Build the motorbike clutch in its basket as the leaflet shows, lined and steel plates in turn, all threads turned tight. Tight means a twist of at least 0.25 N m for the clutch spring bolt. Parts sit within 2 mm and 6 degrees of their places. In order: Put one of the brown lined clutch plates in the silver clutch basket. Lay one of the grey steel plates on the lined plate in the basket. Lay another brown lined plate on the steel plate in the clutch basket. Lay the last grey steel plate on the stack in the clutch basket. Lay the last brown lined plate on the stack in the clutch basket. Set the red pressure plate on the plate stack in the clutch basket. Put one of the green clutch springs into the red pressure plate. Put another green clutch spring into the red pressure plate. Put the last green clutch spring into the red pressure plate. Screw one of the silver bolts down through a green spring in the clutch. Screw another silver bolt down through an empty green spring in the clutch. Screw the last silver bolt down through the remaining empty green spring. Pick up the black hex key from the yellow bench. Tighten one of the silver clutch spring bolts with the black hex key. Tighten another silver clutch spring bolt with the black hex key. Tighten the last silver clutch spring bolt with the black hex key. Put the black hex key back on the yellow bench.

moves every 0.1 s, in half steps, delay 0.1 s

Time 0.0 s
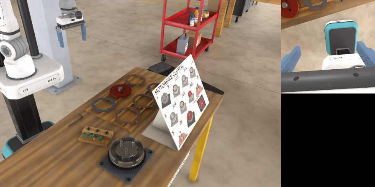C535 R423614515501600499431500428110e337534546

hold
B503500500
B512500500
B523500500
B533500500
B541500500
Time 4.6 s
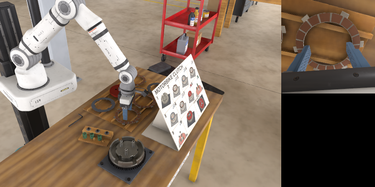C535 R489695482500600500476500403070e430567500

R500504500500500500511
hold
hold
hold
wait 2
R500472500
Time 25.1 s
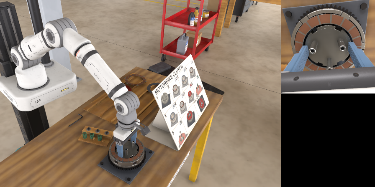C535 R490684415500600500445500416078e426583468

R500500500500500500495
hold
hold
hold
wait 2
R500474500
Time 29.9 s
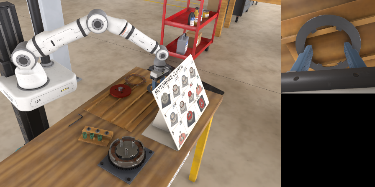C535 R531696545500600500433500425064e450593535

hold
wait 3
R500474500
R499444497
R491410485
R480398466
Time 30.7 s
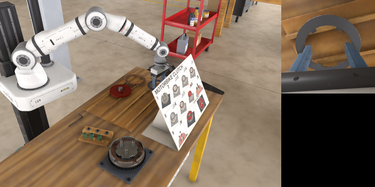C535 R531686544500600500433500425064e447587534

R464408435500498500500
R448434411500496500500
R439464395
R435484389499496502500
R434496386499496502500
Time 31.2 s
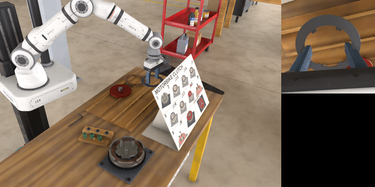C535 R518671522500600500435500424064e435569522

R434498386500496500500
R434498388500496500500
R434500388499496502500
R434500386499496502500
R437498385498496499500
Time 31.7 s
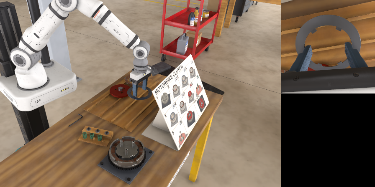C535 R500671492500600501438500421064e425560508

R437498385498496499500
R441498385500496500500
R452500381499496502500
R462500376499496502500
R474500375500496500500
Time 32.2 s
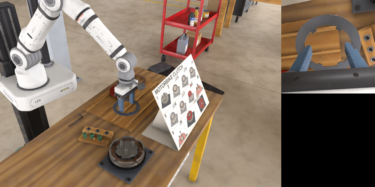C535 R486671461500600500441500419064e418558494

R486500371500496500500
R504498370498496499500
R518500373497496501500
R527504377499496502500
R528510386500496500500
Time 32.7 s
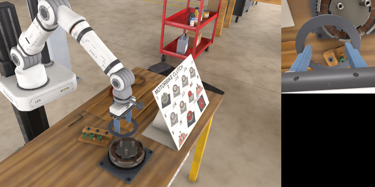C535 R487671428499600500445500417064e421570477

R522520416
R514524450498498499500
R507516479
R503506493
hold
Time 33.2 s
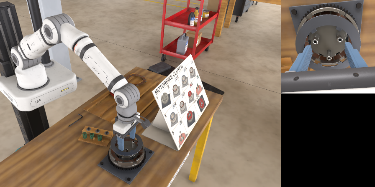C535 R490676415500600500446500416064e424580469

hold
R501510503
R501522503
R501528503500502500500
R500526500
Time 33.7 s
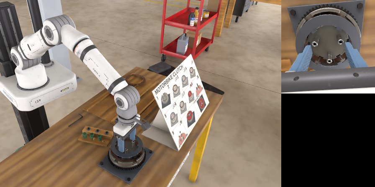C535 R490680415500600500446500416064e425581468

R500524500
R500522500
R500514500
hold
R499498502500500500497
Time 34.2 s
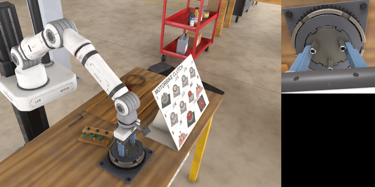C535 R490684415500600500445500416064e426583468

hold
hold
hold
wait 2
R500474500
R498448506
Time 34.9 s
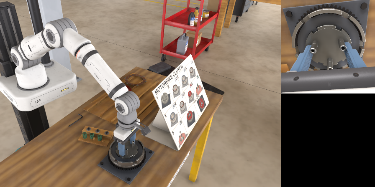C535 R490684415500600500445500416061e426583468

R491432533
R481438568500502500509
R474458600500506500500
R468480619500506500500
R472494627500506500500
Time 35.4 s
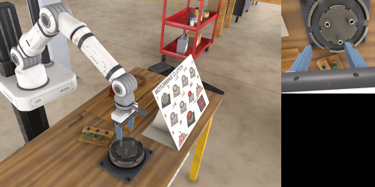C535 R487670431500600500443500418070e419565481

R479498630502506501500
R488500629502506501500
R496500630502506501500
R502500631500508500500
R507500630500508500500
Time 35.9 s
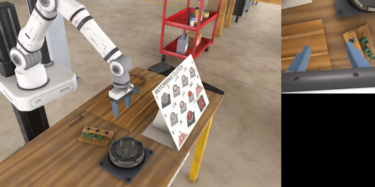C535 R483670464500600500439500421070e415555498

R511500630502506501500
R514500629502506501500
R516498628502506501500
R516498630500506500500
R516500630500506500500
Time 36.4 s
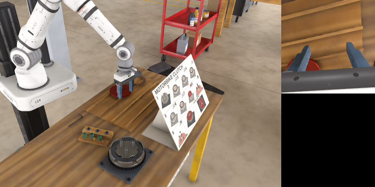C535 R487670498500600500434500425070e416552513

R516500630502506501500
R516500628502506501500
R518500629502506501500
R518500629500506500500
R516502628500506500500
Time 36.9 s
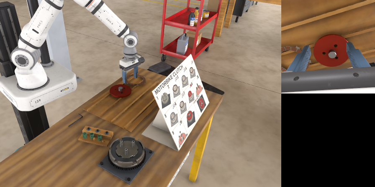C535 R491670532500600500430499429070e419554529

R516510628500506500500
R518522624503506499500
R515544610503504499500
R510562591502504501500
R507566557
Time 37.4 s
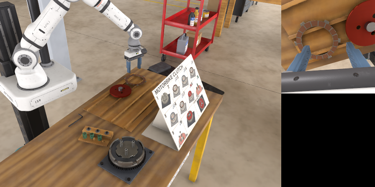C535 R495676564500600500426499432070e426563544

R503556523501502498500
R501530503
R500510500
hold
hold
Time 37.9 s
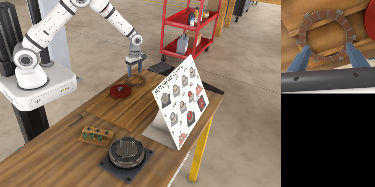C535 R496686569500600500425500433070e429567546

R504524500
R508548501500498500500
R508554501
R504538500
R498518499
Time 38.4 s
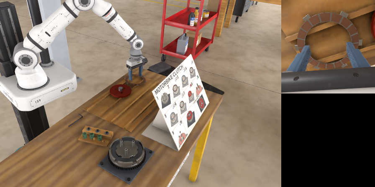C535 R498694569500600500426500433070e434572548

R498506499500500500511
hold
hold
hold
hold
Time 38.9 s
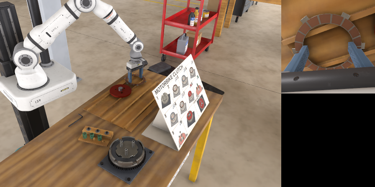C535 R498696569500600500426500433078e434573548

hold
R500474500
R499444497
R497412481
R494400461500498500500
R490410429500496500500
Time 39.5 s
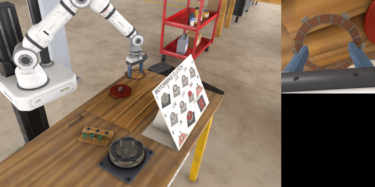C535 R497680565500600500426500432078e427564544

R487434401500494500500
R483464383501494503500
R483486374499494502500
R482498371500494500500
R479498372500494500500
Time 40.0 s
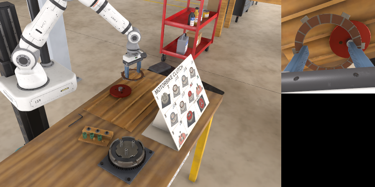C535 R493671536500600500430500429078e420555528

R480498371500494500500
R482500371498494499500
R482500371498494499500
R481500373497494501500
R482500371499494502500
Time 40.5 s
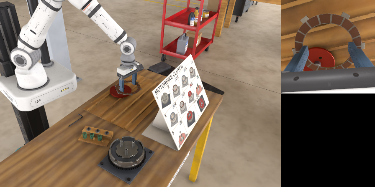C535 R487671502500600500434500425078e417553513

R484500372500494500500
R486500371500494500500
R488500372498494499500
R495500370498494499500
R499500370498494499500
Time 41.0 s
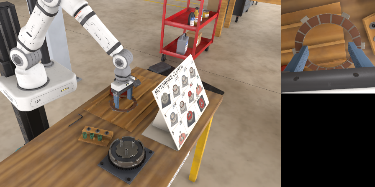C535 R484671468500600501438501421078e416556497

R506500370497494501500
R512500371499494502500
R518500371500494500500
R522500373498494499500
R524504378498494499500
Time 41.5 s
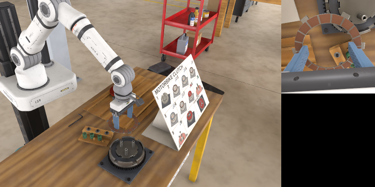C535 R487671434500600501443500418078e420567480

R525510387498494499500
R518520414
R511526448498498499500
R507518479
hold
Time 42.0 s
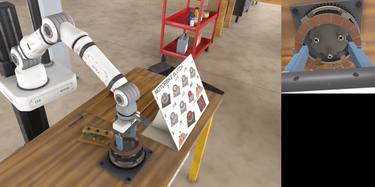C535 R490676415500600500446500416078e425580469

hold
R499498502
hold
hold
R499510502
R497522501
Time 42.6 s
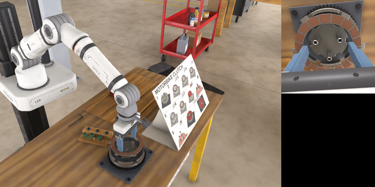C535 R490676415500600500446500416078e425580469

R497530501
R500526500
R500524500
R500520500
R500514500
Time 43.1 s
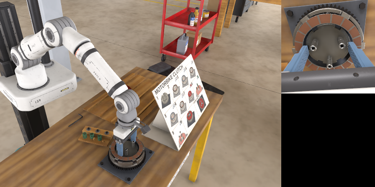C535 R490683415500600500446500416078e426583468

hold
hold
R500498500500500500495
hold
hold
hold
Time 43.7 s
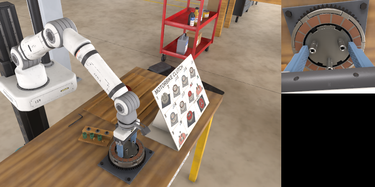C535 R490684415500600500446500416073e426583468

hold
hold
R499476502
R498450506
R493432527500504500500
R485434557500508500463
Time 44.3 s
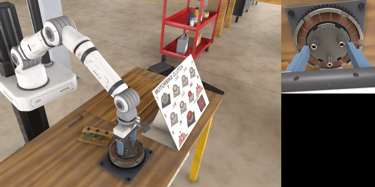C535 R490677416500600500445500416073e424578470

R479456589500514500500
R474480610500518500500
R476496620502520501500
R479498623502520501500
R482498622502522501500
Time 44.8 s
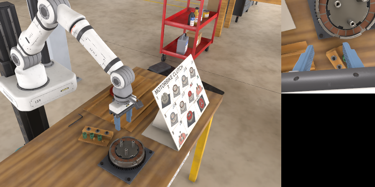C535 R485670441500600500434500425047e418561486

R484498623500522500500
R488500625500520500500
R488500625502520501500
R488500623502520501500
R488500623502520501500
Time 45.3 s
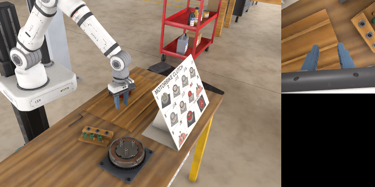C535 R482670474500600500421500439036e413552502

R490498624502520501500
R490498624500520500500
R490500624500520500500
R490502624502520501500
R491506622502520501500
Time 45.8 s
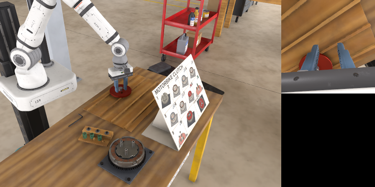C535 R479670506500600499411500454036e410548517

R490512619500520500500
R490526613500518500500
R492540598502516501500
R496548563502510501500
R497546527
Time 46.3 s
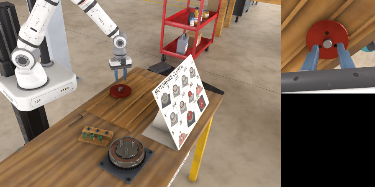C535 R477676535500600500405500469036e414551529

R500528506
hold
R500500500
R500500500500502500500
hold
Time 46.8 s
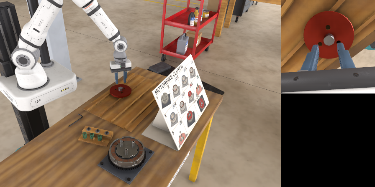C535 R477681537500600500405500470036e416552529

R500500500500500500500
R498504499
R500522496
R502540490
R502546490
